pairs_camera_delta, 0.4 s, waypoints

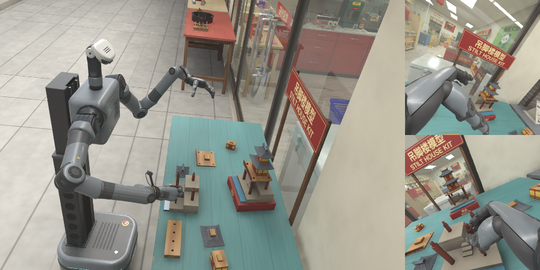R -129 264 1651, 24 -3 97, 94 26 -23, 9, tips 16 33 123, 25 59 125, 6 60 124, -13 42 57. L 3 -237 1910, 16 85 -50, -99 11 -13, 96, tips 17 13 122, 29 -106 124, 6 -107 125, -18 -107 121. Base. Camera 1273, 11 -83 -55

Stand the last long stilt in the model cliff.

R: position x=-1 y=+5 z=+3 rotation rx=-0.3 ry=+0.0 rz=+0.0 grip=-9 thumb thumb_x=+2 thumb_y=+18 thumb_z=-6 index index_x=-1 index_y=-8 index_z=-3 middle middle_x=+0 middle_y=-9 middle_z=-4 ring ring_x=+0 ring_y=-1 ring_z=+1 | L: position x=+0 y=-1 z=+0 | base forward=+0 left=+0 turn_left=+0.0
